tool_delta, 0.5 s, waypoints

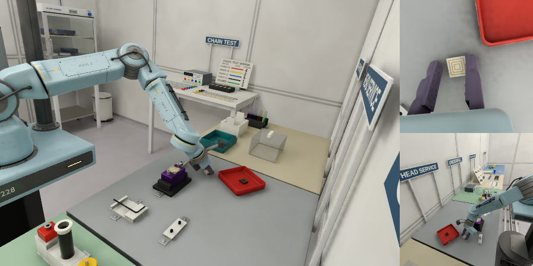R 90 479 771, 54 79 30, 49 0 -87, 32. Camera 498, 4 39 92, 99 -10 0

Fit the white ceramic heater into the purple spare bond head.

R500500503500500500468
